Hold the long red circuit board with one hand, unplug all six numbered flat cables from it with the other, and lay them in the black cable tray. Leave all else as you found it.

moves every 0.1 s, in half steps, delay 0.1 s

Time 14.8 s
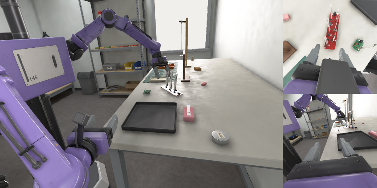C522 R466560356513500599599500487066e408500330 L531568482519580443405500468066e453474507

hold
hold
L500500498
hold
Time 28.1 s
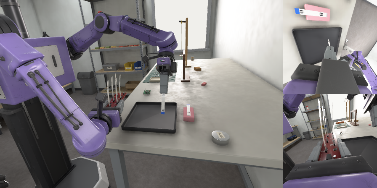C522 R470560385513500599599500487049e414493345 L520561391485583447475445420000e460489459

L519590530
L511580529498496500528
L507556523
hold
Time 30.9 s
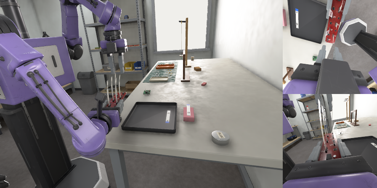C522 R469560385513500599599500487049e414493345 L472537404500600500401500514028e420449461

Le517508492
L495504489
hold
hold
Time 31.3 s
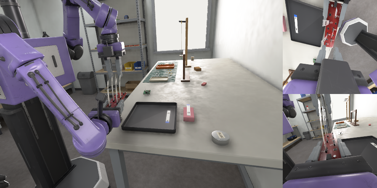C522 R470560385513500599599500487049e414493345 L471539401500600500401500515028e422450460

hold
L500500500500500500472
L500500500
hold
hold
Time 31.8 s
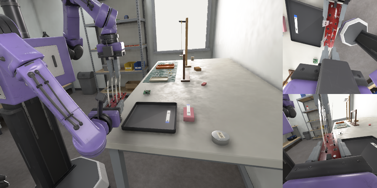C522 R470560385513500599599500487049e414493345 L471539401500600500401500515000e422450460

hold
L500492500
L500484500
L500472500
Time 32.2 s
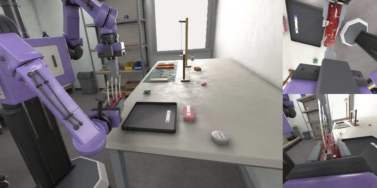C522 R470560385513500599599500487049e414493345 L471539401500600500401500515000e422449460

L500462500
L502464500500500500500
hold
hold
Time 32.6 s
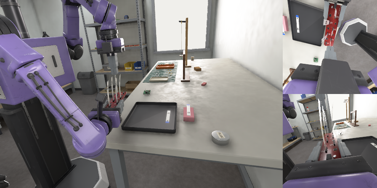C522 R470560385513500599599500487049e414493345 L471534401500600500401500515000e421449462

hold
hold
L503496523500498502500
L511490544500494504500
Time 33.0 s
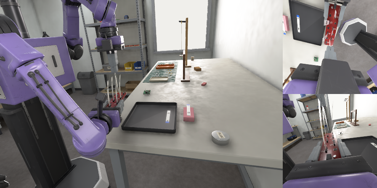C522 R470560385513500599599500487049e414493345 L471533401500600500401500515000e421449462

L528486550499478510500
L546486540498460516500
L558490517497444522500
L565496493497436526500
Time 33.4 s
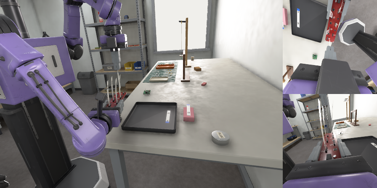C522 R469560385513500599599500487049e414493345 L475531407495600499400495503000e425449465

L567498478495432528500
L566500471493430527500
L566500469491430527500
L566500467487430527500
